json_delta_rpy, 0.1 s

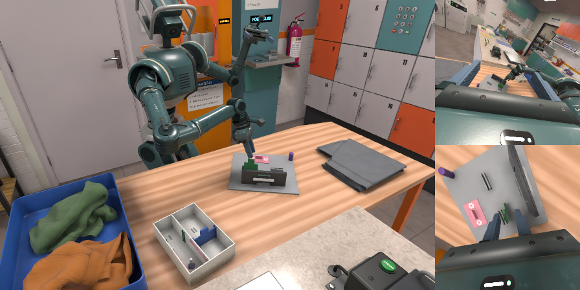R 474 -210 964, 32 1 -95, -2 -100 -1, 31. L 412 238 1337, 41 -91 -7, -89 -41 21, 110. Base. Camera 634 -1120 1536, -28 82 -50, 95 31 -2

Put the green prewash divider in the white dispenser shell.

{"right": {"position": {"x": 0.8, "y": 3.0, "z": -1.4}, "rotation": {"roll": 0.0, "pitch": 0.0, "yaw": -0.4}}}
